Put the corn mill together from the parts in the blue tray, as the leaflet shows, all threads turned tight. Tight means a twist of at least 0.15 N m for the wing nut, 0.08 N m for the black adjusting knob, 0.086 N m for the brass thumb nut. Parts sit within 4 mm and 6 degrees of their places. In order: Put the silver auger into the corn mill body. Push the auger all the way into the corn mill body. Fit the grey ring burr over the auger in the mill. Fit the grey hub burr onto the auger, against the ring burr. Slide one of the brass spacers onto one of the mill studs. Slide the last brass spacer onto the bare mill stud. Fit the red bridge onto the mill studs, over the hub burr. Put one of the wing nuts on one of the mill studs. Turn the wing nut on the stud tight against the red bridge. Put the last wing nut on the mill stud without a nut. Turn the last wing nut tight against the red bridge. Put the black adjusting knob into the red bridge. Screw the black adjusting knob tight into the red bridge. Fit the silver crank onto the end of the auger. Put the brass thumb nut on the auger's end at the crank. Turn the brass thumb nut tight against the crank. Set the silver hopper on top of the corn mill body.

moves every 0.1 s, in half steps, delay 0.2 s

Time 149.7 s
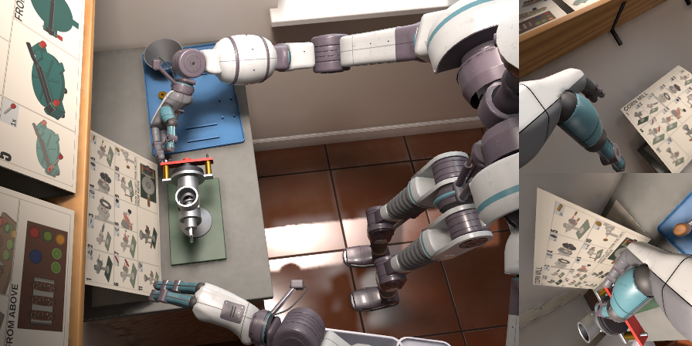C564 R434793403513500401443582493018t522530653i523584655m509554593e552797491 L462756294438576516574564481119t521514652i530370654m506370654e612744218

R496516499i498509501
R498518498i498510501
R500518498i498511501
R500516498
Ri497513502
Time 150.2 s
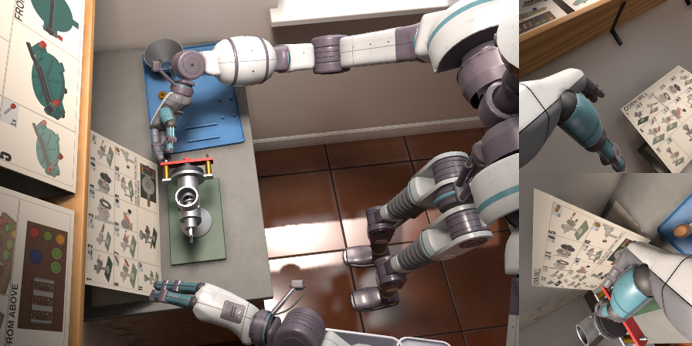C564 R433795403512500401443582493017t522530653i523582654m509554593e552797490 L463756294438576516574564481119t521514652i530370654m506370654e612744218

Ri497515502
Ri497516502
Ri497517502
R500514498i497518502
R502518498
